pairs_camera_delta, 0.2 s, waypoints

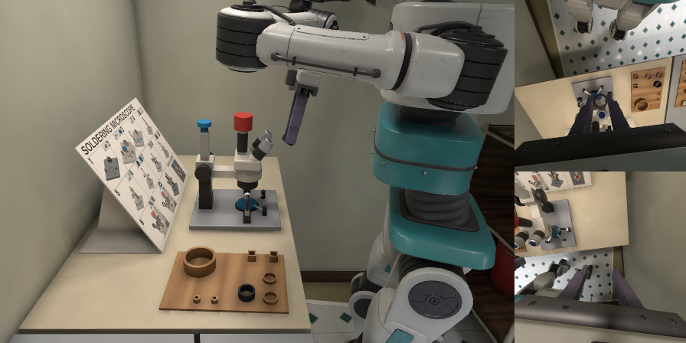R 116 -270 1071, -3 90 43, 24 -41 88, 58. L 83 -88 861, -20 89 41, -1 41 -91, 32. Base. Camera 535, 3 -90 -43

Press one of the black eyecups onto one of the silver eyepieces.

R: position x=+0 y=+0 z=+0 rotation rx=-0.1 ry=+0.0 rz=+0.1 | L: position x=-12 y=-35 z=+29 rotation rx=+0.8 ry=-1.8 rz=+2.6 grip=-10
